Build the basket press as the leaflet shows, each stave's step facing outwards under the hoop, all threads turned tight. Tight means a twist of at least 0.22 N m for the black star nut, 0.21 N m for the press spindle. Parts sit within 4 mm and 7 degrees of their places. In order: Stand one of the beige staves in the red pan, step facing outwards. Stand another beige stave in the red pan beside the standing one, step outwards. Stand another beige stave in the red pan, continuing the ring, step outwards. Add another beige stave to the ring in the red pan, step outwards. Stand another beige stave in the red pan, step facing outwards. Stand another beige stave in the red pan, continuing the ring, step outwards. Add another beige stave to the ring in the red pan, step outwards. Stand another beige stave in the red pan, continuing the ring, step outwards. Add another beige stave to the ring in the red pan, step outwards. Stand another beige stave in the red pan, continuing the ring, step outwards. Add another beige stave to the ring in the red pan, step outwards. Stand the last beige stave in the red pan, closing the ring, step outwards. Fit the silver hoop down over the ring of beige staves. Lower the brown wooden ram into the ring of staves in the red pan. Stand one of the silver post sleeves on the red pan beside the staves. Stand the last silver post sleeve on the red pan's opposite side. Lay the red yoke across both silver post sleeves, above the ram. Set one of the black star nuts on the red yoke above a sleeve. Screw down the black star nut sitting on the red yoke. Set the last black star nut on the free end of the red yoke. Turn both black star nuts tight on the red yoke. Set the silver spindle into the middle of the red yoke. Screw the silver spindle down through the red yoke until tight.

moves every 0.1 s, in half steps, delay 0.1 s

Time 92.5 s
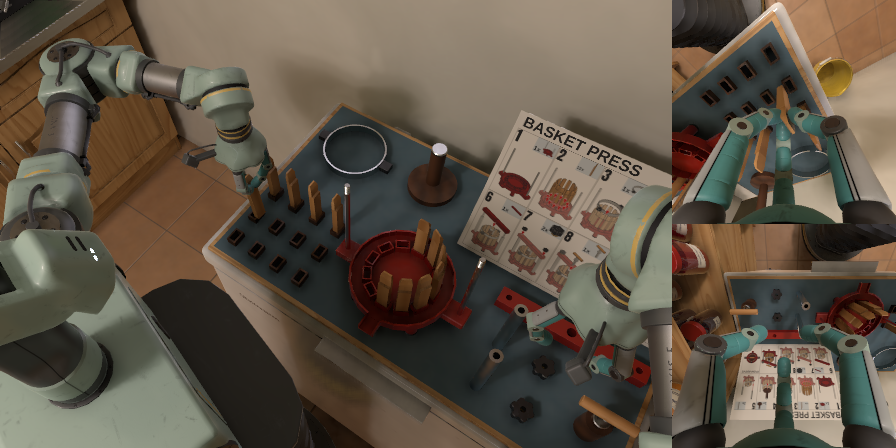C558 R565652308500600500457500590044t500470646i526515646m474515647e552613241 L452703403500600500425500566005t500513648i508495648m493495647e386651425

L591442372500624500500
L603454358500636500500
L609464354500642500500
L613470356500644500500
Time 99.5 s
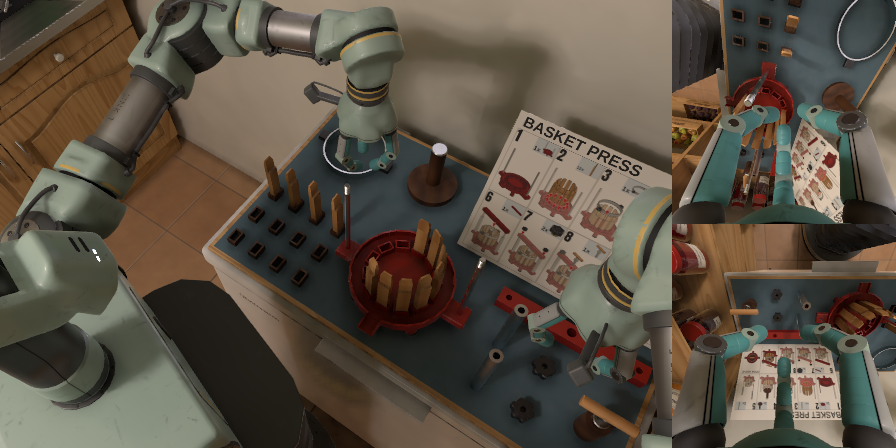C558 R566652307500600500457500590044t500470646i526515646m474515647e552613241 L505672393500600499481501598022t500526647i513493647m487492647e438625415

L436642514502386500500
L444636504502402500500
L462608499500432500500
L476578497500460500500
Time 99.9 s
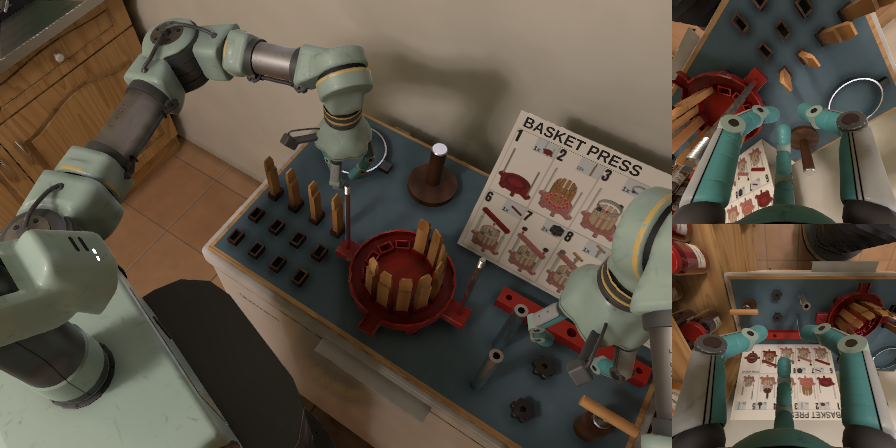C558 R566652308500600500457500590044t500470646i526515646m474515647e552613241 L496693398500600500428500570022t500526647i513493647m487492647e429643421

L488546498
hold
hold
hold
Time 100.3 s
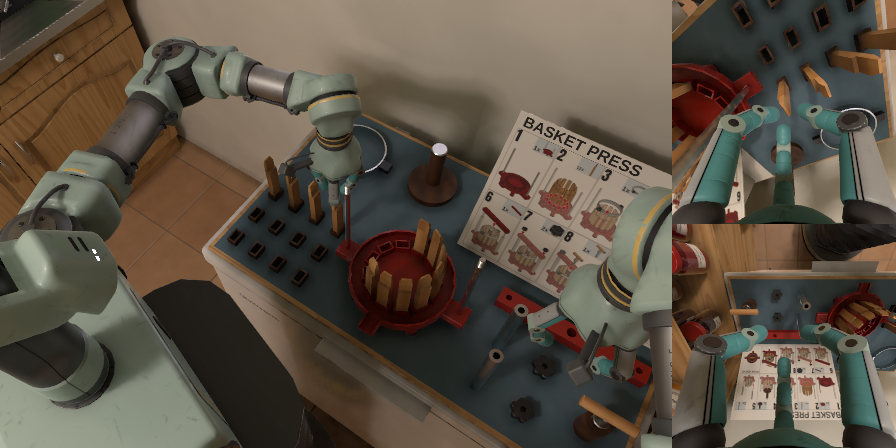C558 R566652307500600500457500590044t500470646i526515646m474515647e552613241 L493703398500600500417500556022t500526647i513493647m487492647e427651422

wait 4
L498498496
hold
hold
hold
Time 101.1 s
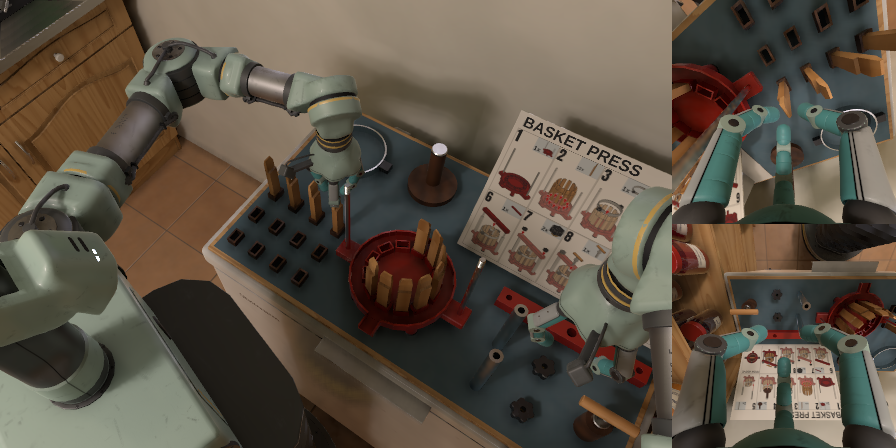C558 R566652307500600500457500590044t500470646i526515646m474515647e552613241 L493704398500600500417500556022t500526647i513493647m487492647e427651422

hold
L500504498
L502514498
L502530498
L502542498
L500542498
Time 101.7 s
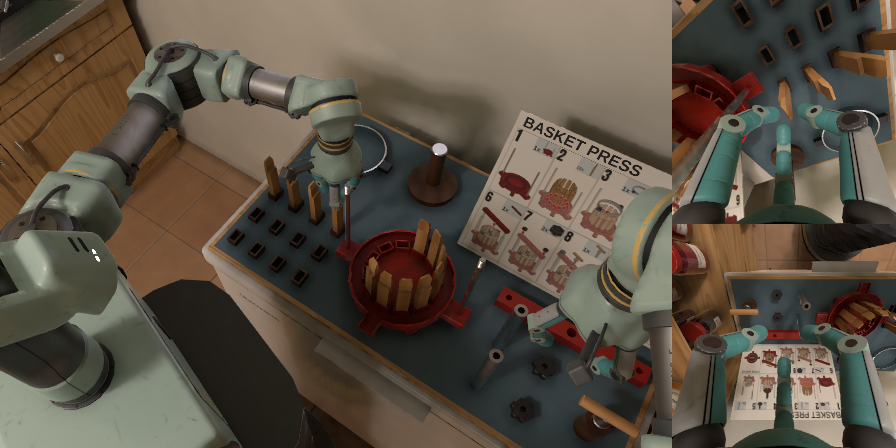C558 R566652307500600500457500590044t500470646i526515646m474515647e552613241 L493706398500600500417500556022t500526647i513493647m487492647e427653422

L498534498
L498520498
hold
L498502498500498500500
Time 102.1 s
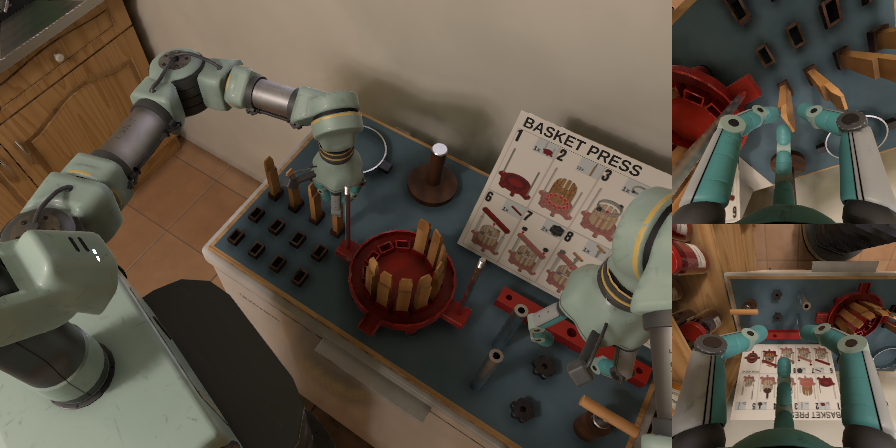C558 R566652308500600500457500590044t500470646i526515646m474515647e552613241 L493712398500600500417500556022t500526647i513493647m487492647e427656421

hold
hold
hold
Lt500495501i496502500m504503500
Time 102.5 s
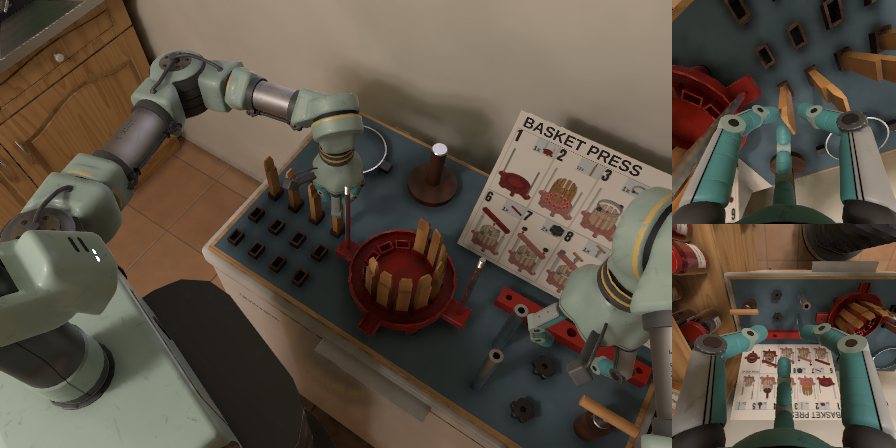C558 R566652307500600500457500590044t500470646i526515646m474515647e552613241 L494712398500600500417500556022t500526647i513493647m487492647e427656421

Lt500492499
Lt500491499i496502500m504503500
Lt500490498i496502500m504502500
Lt500490498
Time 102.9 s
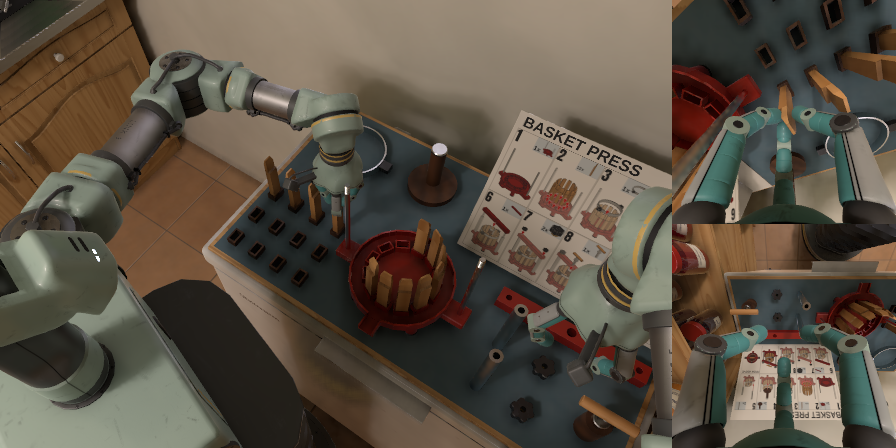C558 R566652307500600500457500590044t500470646i526515646m474515647e552613241 L493712398500600500417500556010t500518646i509495647m491495647e427656421

Lt500490498
Lt500491498i497503499m503503498
Lt500490497i497505498m504506497
Lt500489496i496508496m503508496
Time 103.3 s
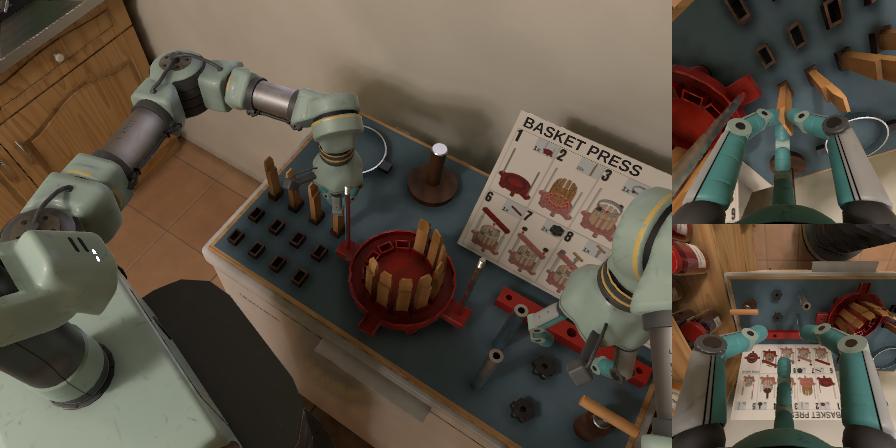C558 R566652307500600500457500590044t500470646i526515646m474515647e552613241 L494712397500600500417500556006t500512647i508493648m492493648e427656421

Li496510496m503510496
Li496511495
Li495511495m505511495
hold
hold
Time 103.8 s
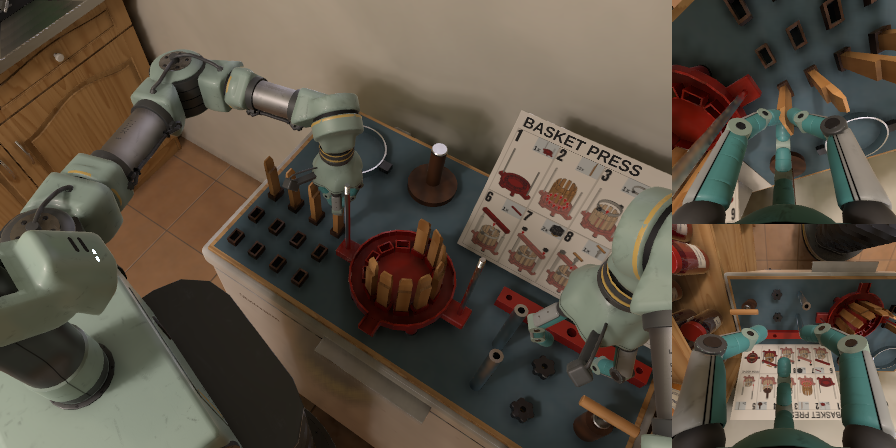C558 R566652307500600500457500590044t500470646i526515646m474515647e552613241 L493712398499600500417500556005t500512647i507494647m492494647e427656421

L498486500
L498470500500504498500
L502440498500522498500
L506414498500546498500
L524398495500582500500
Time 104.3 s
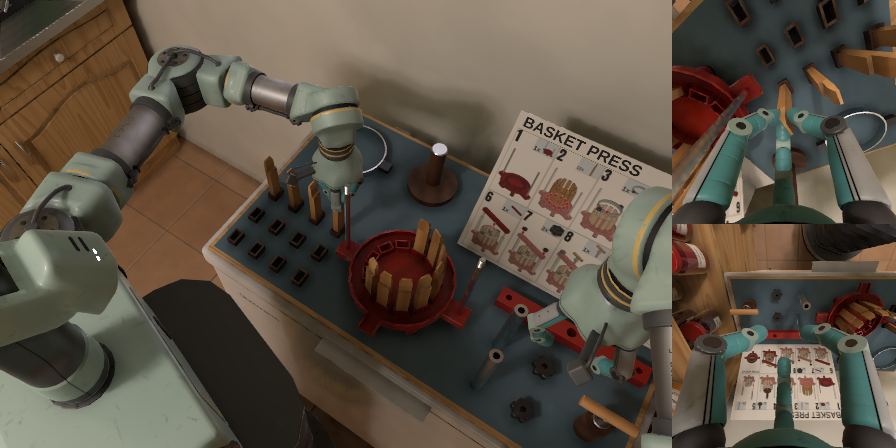C558 R566652308500600500457500590044t500470646i526515646m474515647e552613241 L494705398500600500422500563005t500513648i507495647m492495647e428652422

L542398492500610500500
L568412489500632500500
L588430487500640500500
L601452482502646500500
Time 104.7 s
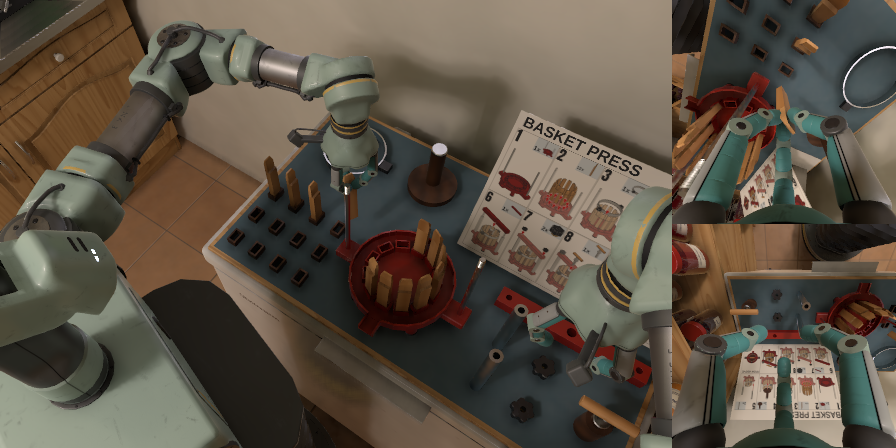C558 R566652307500600500457500590044t500470646i526515646m474515647e552613241 L503692396500600499473501596005t500513648i507495647m492495647e436638418

L607470474502646498500
L592480455502642498500
L570486435500640498500
L527488415500640498500
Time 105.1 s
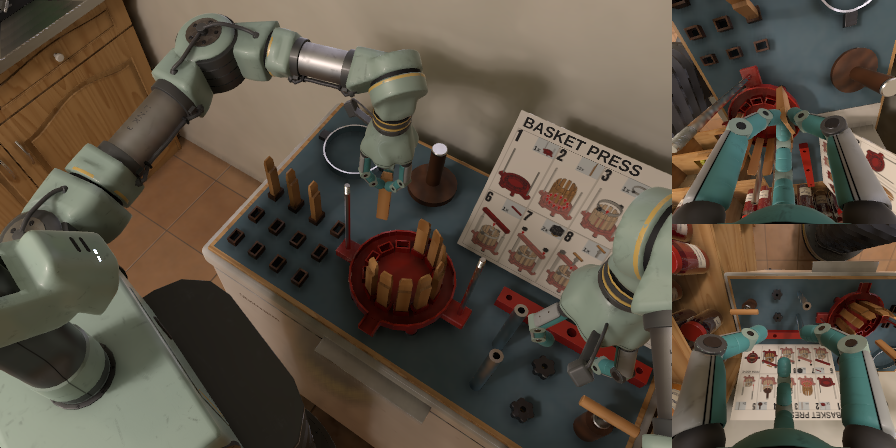C558 R566652307500600500457500590044t500470646i526515646m474515647e552613241 L517688392499600500539500592005t500513648i507495647m492495647e447632412

L488492402500642498500e523486481
L458494397500642498500e504486494
L442500402500638500500e498494500
L441512412500616500500e500500500
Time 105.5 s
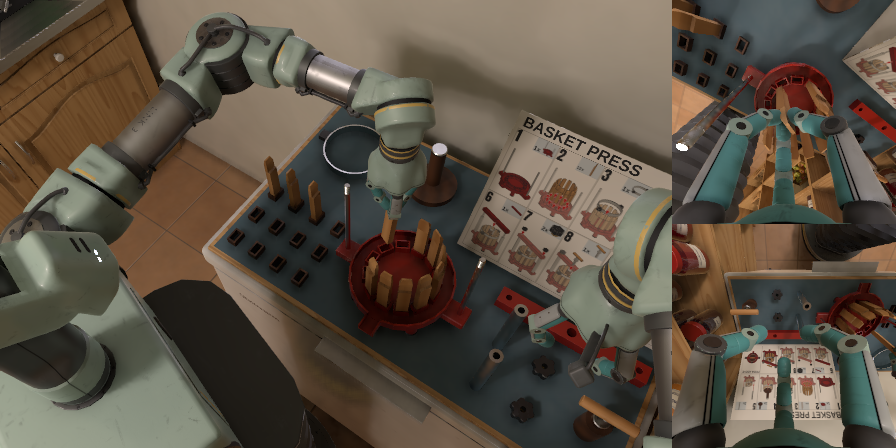C558 R566652307500600500457500590044t500470646i526515646m474515647e552613241 L515687376500600500595500532005t500513648i507495647m492495647e452628407

L445526426500590500500
L462534449500556500500
L477536471
L488526488
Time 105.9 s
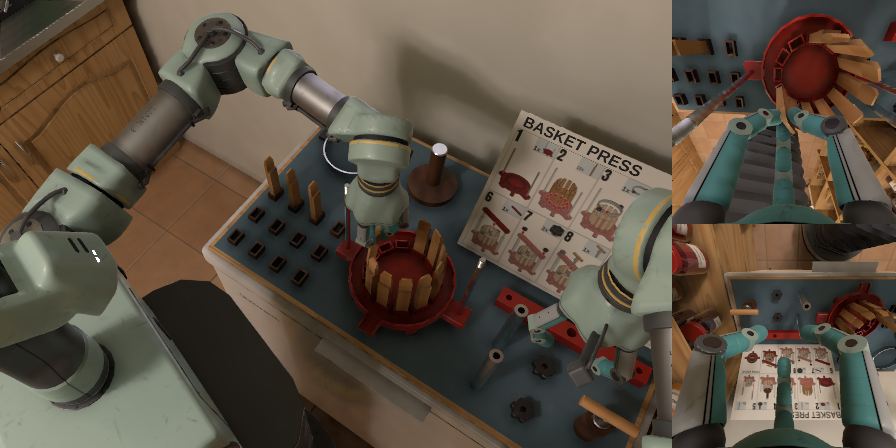C558 R566652307500600500457500590044t500470646i526515646m474515647e552613241 L509692366500600501600500494005t500513648i507495647m492495647e452630408

hold
L496504498498500500500
L496500500
hold
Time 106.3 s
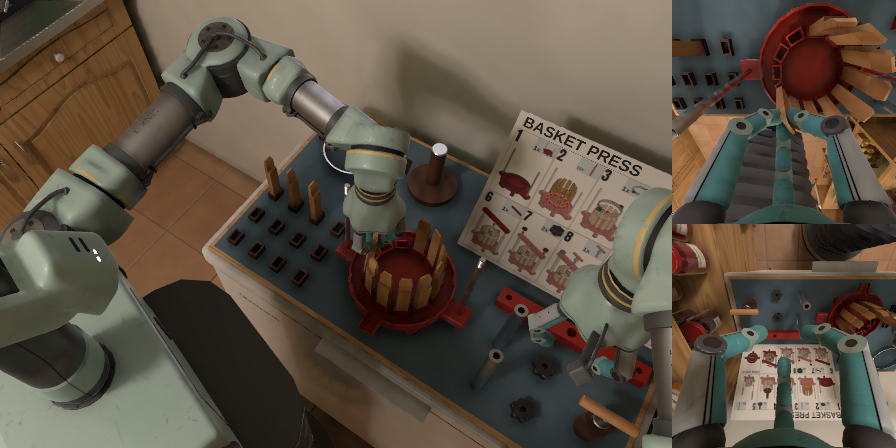C558 R566652307500600500457500590044t500470646i526515646m474515647e552613241 L508694366500600500600500492005t500513648i507495647m492495647e452631408

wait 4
L496498502
hold
hold
L494500500
L492504500500502496500
